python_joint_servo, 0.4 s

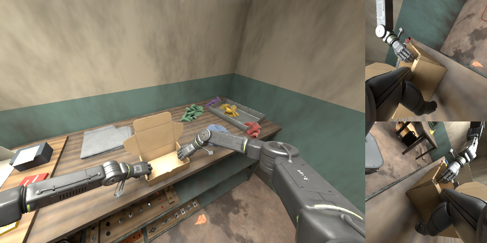R joints 66 38 -88 70 118 -48 -102, 574 -135 825, 36 12 -93, -29 96 1, 34, tips 13 15 105, 18 62 105, 4 62 106, -11 64 102, -23 66 91. L joints 73 45 -104 101 58 -24 -15, 517 99 824, 38 5 -92, -19 98 -3, 34, tips 13 -16 104, 18 -62 105, 3 -62 105, -11 -64 102, -23 -65 92. Torso joints 727. Base. Head -13 36. Camera 131 -19 1414, 79 -18 -59, -22 -97 0
right.servo_j([1.160, 0.661, -1.530, 1.219, 2.065, -0.844, -1.784])
right.gripper.move(0.034)
right.move_thumb(0.013, 0.015, 0.105)
right.move_index(0.018, 0.062, 0.105)
right.move_middle(0.004, 0.062, 0.106)
right.move_ring(-0.011, 0.064, 0.102)
right.move_little(-0.023, 0.066, 0.091)
left.servo_j([1.270, 0.782, -1.819, 1.760, 1.015, -0.426, -0.261])
left.gripper.move(0.034)
left.move_thumb(0.013, -0.016, 0.104)
left.move_index(0.018, -0.062, 0.105)
left.move_middle(0.003, -0.062, 0.105)
left.move_ring(-0.011, -0.064, 0.102)
left.move_little(-0.023, -0.065, 0.092)
torso.move(0.727)
base.move(0.000, 0.000, 0.000)
head.move(-0.225, 0.629)

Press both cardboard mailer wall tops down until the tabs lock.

right.servo_j([1.142, 0.656, -1.526, 1.184, 2.061, -0.841, -1.827])
right.gripper.move(0.020)
right.move_index(0.017, 0.050, 0.103)
right.move_middle(0.004, 0.059, 0.104)
left.servo_j([1.258, 0.784, -1.830, 1.744, 0.992, -0.435, -0.268])
left.gripper.move(0.020)
left.move_index(0.018, -0.046, 0.101)
left.move_middle(0.004, -0.059, 0.105)
torso.move(0.725)
